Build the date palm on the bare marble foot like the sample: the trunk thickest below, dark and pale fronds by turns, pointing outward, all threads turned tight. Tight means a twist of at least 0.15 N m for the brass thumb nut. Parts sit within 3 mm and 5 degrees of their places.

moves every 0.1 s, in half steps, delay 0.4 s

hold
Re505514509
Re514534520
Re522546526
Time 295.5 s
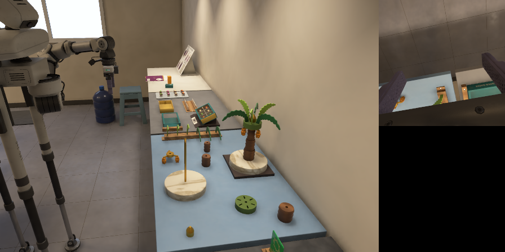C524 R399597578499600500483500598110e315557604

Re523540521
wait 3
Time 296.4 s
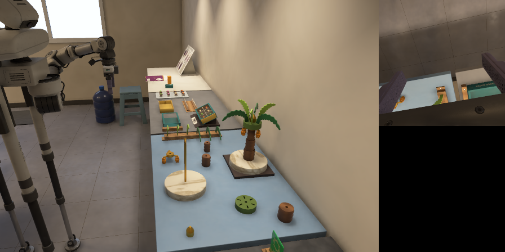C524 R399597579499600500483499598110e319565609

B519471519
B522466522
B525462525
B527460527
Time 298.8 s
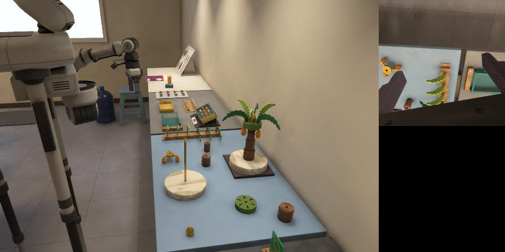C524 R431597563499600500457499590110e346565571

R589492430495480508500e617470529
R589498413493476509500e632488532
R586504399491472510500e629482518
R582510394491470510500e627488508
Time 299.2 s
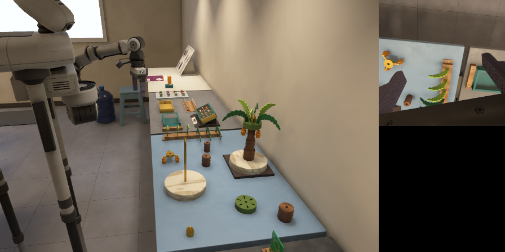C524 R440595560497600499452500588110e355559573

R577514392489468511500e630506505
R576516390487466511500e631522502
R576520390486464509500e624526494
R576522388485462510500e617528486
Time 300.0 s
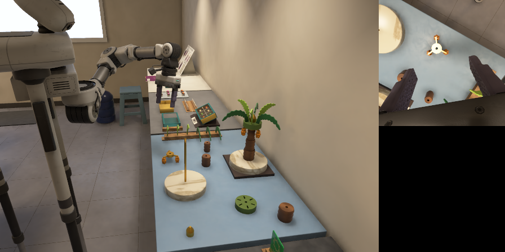C524 R475598521486597483421499562076e408557579

R586536399480458503500
R589538402480458503500
R593542407479458501500
R594544409480458499500
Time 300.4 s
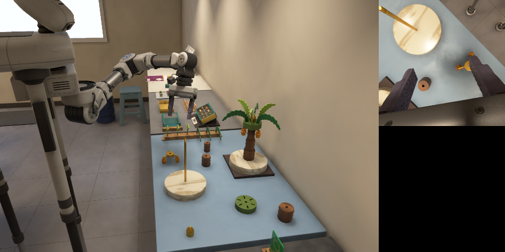C524 R491604499486594467407499537076e431564574

R596544413480458497500
R599546416480460497500e552524457
R601548422481460494500
R602550424483462494500
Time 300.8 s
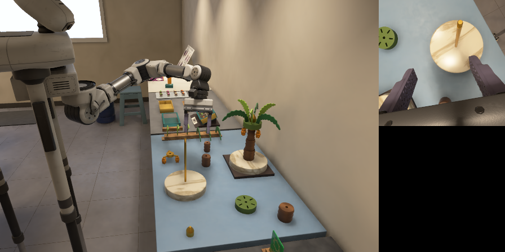C524 R510611478495588452400499509076e446568566

R602550425482464492500
R603552427482464492500
R604554431484466491500
R603554434486468492500
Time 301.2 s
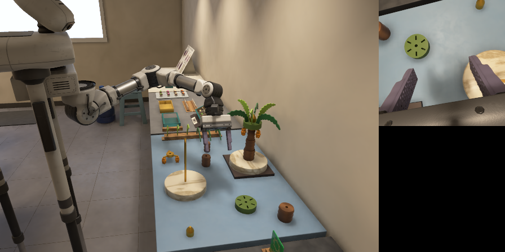C524 R530621460511581442402499480076e458574556

R604556435488470492500
R603556438490472491500
R595552445493478492500
R581546455495482493500
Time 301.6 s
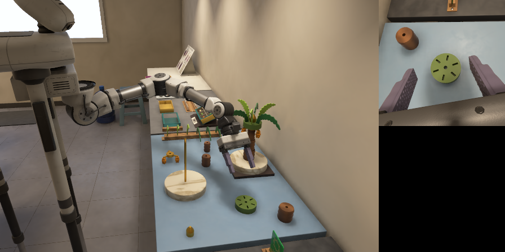C524 R551632444529573438410499457076e469580543

R560534471495488493500
R537522486498492494500
R521510499
hold
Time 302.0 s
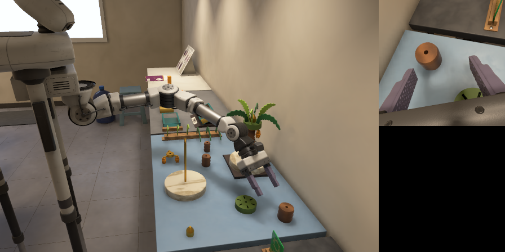C524 R571643431543567440419499441076e478589524

hold
hold
hold
R512516498
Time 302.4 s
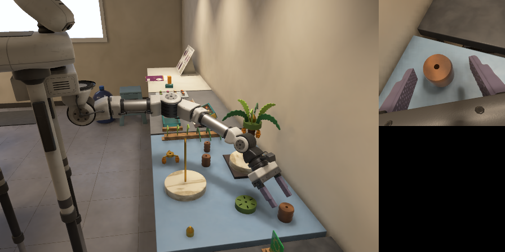C524 R580648426549565441423500436076e481594514

R521534492
R523548487
R518548487
R513542489
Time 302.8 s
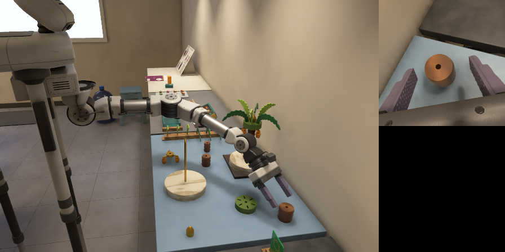C524 R580648426549564441423500436076e481594514

R507534491
R505518496
hold
hold
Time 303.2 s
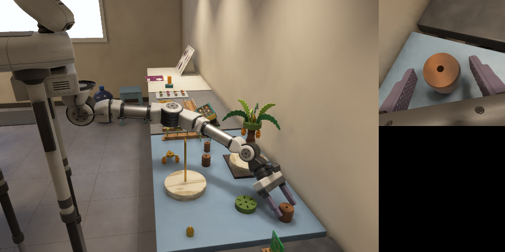C524 R585658424549565441423500436076e482602507

R500500500500498500460
R500500500500498500460
R500500500500500500460
R500498500500500500460
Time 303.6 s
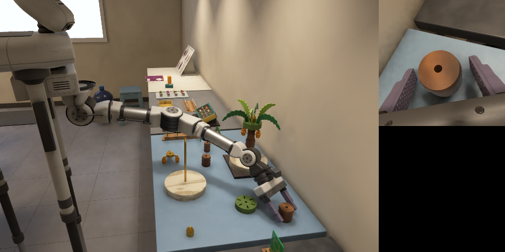C524 R586661423549564441423500436076e481605503

R500500500500500500460
R500500500500500500490
R500500500500500500490
R500500500500500500490
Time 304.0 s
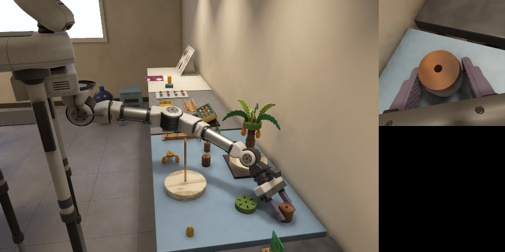C524 R586661423549564442423500436050e481605504

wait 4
R500478500
R498456501500502500500
R485434501500506500500
R466426500500514500500
R439418502500522500500
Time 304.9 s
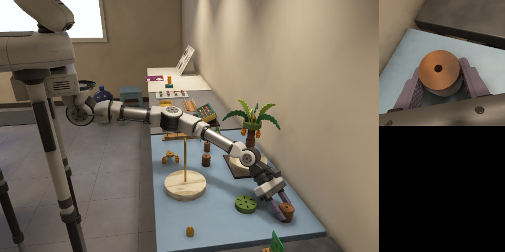C524 R585661423549564442424500436049e481605504

R417416506498530501500
R404418510498536501500
R397424515501542502500
R393428521501546502500
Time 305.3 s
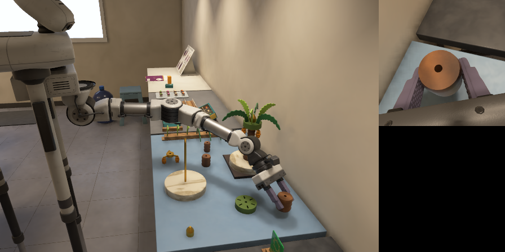C524 R581647423546564439420501441049e482598509

R393430527501548502500
R394434537498548501500
R395436546498550501500
R398440558499548503500
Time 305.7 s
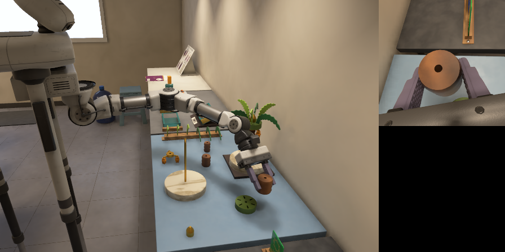C524 R561631425528565429407500463049e478591526

R400444565501546502500e472492551
R406448574500544500500e468490552
R412450578500540500500
R424460576499532503500
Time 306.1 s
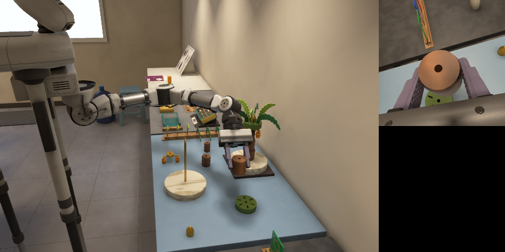C524 R539617433503564423400501496049e473590538

R437466566499524503500
R458478548501516502500
R475486531500510500500
R489494515
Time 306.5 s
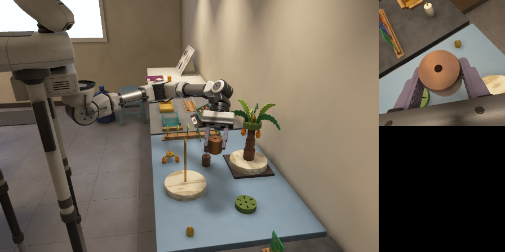C524 R520606449482565426403501525049e466588549

hold
hold
hold
R480500510
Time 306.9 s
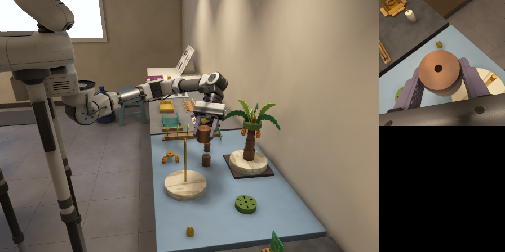C524 R512602457474564428406500534049e461588556

R456500521
R440498529
R437498530
R447502524
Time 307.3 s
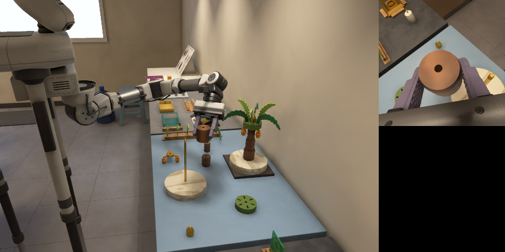C524 R511602458474564428406500534049e461588556

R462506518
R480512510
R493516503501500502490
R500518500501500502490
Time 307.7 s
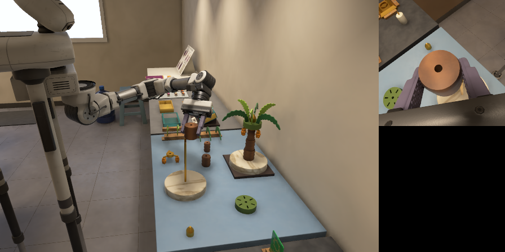C524 R499602463474564428406501534049e453590564

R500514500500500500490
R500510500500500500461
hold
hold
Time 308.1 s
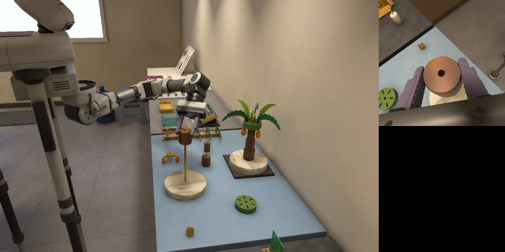C524 R495605465474564428406500534046e449592568

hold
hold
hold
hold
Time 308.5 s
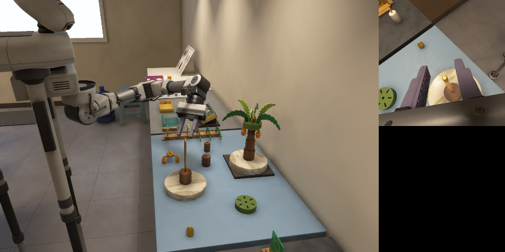C524 R495606465474564428406500534036e449593568

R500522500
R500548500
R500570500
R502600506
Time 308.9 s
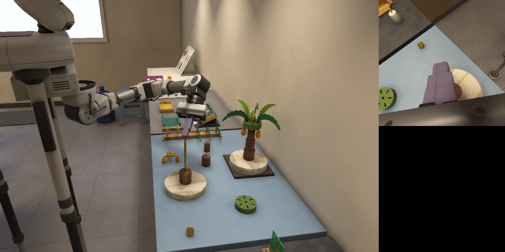C524 R495606465474564428406500534000e449593568

R507630512
R510506503501500502500 B500500500
hold
hold
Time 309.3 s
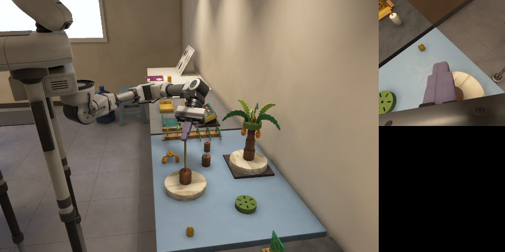C524 R494609463474561425406502534000e449596568

hold
hold
R503506503
R503504503
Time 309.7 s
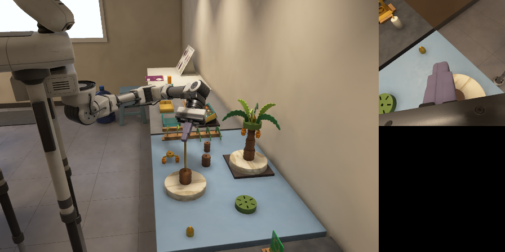C524 R495609463473559424406502535000e449599568

R503502501
hold
hold
R500506500
R500510500
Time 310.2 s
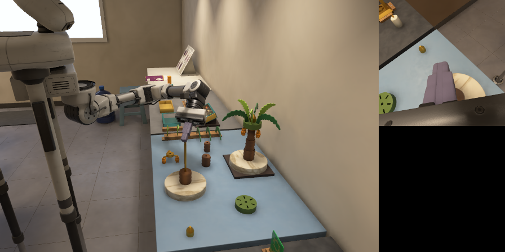C524 R495609463473560425406501534000e449598568

R500500500500500500500
R501500502503500501500
hold
hold
hold
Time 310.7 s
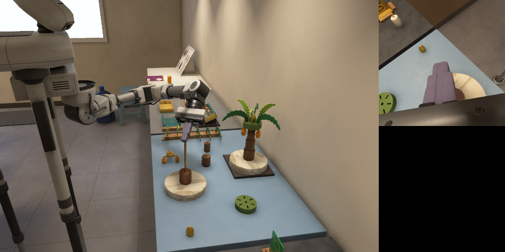C524 R494610462474560425406502534000e449598568

hold
hold
R503504501
R503508501501500502500
R500500500500500500500
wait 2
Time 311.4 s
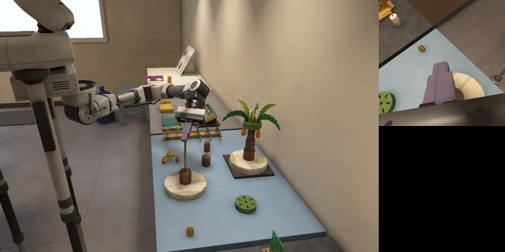C524 R494610463473561425406501534000e449597568

hold
hold
hold
hold
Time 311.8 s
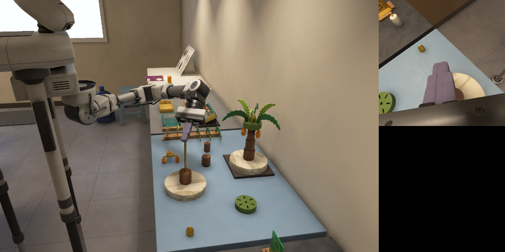C524 R494610463473561425406501534000e449597568

R503504501501500502500
R503508501
R501514502
R500500500
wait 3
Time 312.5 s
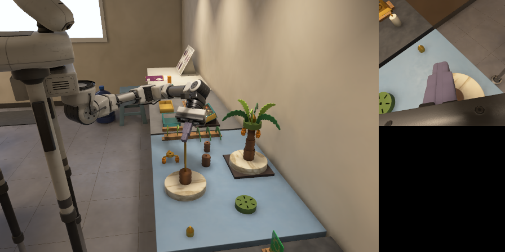C524 R495610462473561425406500534000e449598568

R501500502
hold
R503488501
R501468502
R504458509499498498540
R511466524502492499540
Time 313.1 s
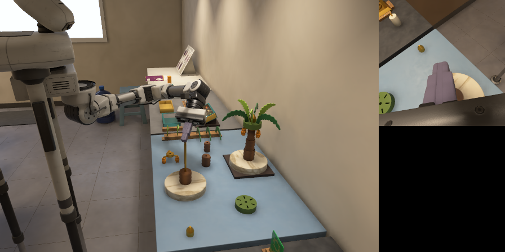C524 R494610463473561426406500534000e449597568

R522490543504486499540
R531522559504480499540
R538552573506470500540
R545574586508458499540
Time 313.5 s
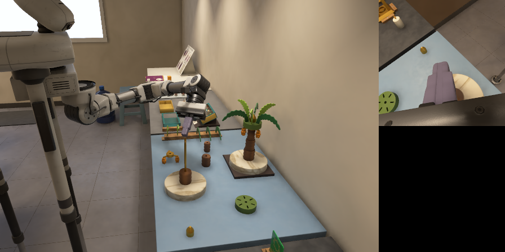C524 R495603464474561425406501533000e449595568

R547586591510450498527
R548592593513446500500e425508539
R547596591513446501500e433502532
R544598590513448501500e438502528
